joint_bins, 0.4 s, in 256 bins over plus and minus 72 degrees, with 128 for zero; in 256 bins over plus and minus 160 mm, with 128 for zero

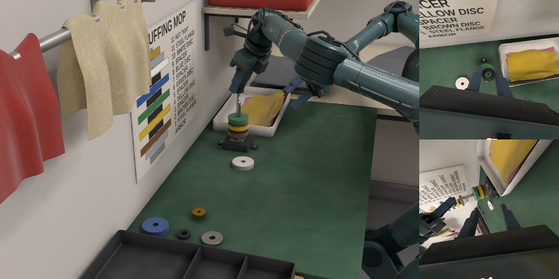R joints 104 69 -115 133 -135 21 -45, 448 -122 113, 59 66 -46, -31 -35 -89, 50. L joints 112 15 -101 79 95 -71 -136, 575 4 182, 40 -15 -90, -35 -94 0, 29. Torso joints 276. Base. Camera 229 1330 700, 28 -85 -44, -95 -30 -1

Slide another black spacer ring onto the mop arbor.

128 128 128 128 128 128 128 117 127 128 128 129 127 129 129 62 128 128 128 128
